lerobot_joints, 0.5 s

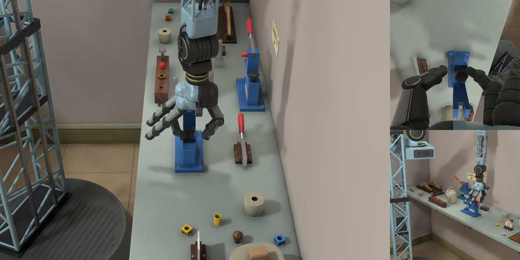R joints 2 68 1 114 42 -1 114, 563 -14 134, -2 0 -100, -92 -38 1, 41, tips 0 -29 175, 30 124 157, 0 35 179, -30 124 157. Torso joints 862. Base. Camera 1034 -1216 1136, -29 74 -61, 93 37 1
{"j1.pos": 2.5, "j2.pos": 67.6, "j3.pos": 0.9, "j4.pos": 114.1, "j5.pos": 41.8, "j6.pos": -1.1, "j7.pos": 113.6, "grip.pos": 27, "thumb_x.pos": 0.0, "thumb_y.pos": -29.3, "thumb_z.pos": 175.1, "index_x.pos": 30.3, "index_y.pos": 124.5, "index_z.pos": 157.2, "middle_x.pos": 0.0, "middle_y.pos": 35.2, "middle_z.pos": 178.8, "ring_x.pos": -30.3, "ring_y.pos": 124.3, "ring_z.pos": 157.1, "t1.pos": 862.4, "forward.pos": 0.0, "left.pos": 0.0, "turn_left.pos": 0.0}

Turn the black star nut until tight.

{"j1.pos": 1.2, "j2.pos": 67.6, "j3.pos": 2.7, "j4.pos": 115.8, "j5.pos": 43.1, "j6.pos": -3.5, "j7.pos": 114.3, "grip.pos": 19, "thumb_x.pos": 0.0, "thumb_y.pos": -32.0, "thumb_z.pos": 175.8, "index_x.pos": 30.3, "index_y.pos": 124.1, "index_z.pos": 158.1, "middle_x.pos": 0.0, "middle_y.pos": 25.5, "middle_z.pos": 176.8, "ring_x.pos": -30.3, "ring_y.pos": 124.6, "ring_z.pos": 156.9, "t1.pos": 862.3, "forward.pos": 0.0, "left.pos": 0.0, "turn_left.pos": 0.0}
